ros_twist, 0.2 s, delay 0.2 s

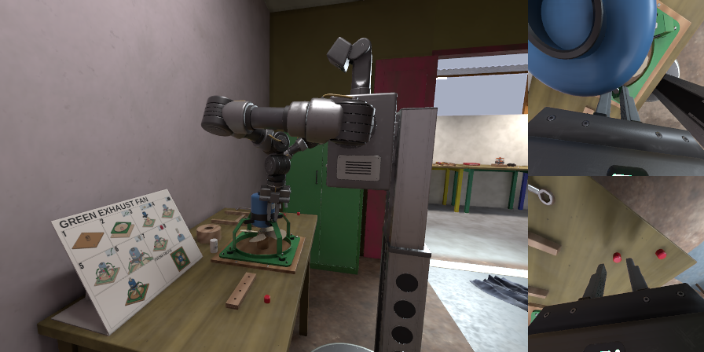R 454 -486 61, -16 14 -98, -64 -76 0, 36. L 343 54 163, 11 -11 -99, -94 -33 -7, 15. Base. Camera 51 950 459, 34 -93 -14, -94 -34 0

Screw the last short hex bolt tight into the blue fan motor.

right_twist: {linear: {x: 0.000, y: 0.000, z: 0.000}, angular: {x: 0.00, y: 0.00, z: 0.00}}
right_gripper: {position: 0.036}
left_twist: {linear: {x: 0.000, y: 0.000, z: 0.001}, angular: {x: -0.26, y: 0.24, z: 2.07}}
left_gripper: {position: 0.015}
cmd_vel: {linear: {x: 0.000, y: 0.000}, angular: {z: 0.00}}
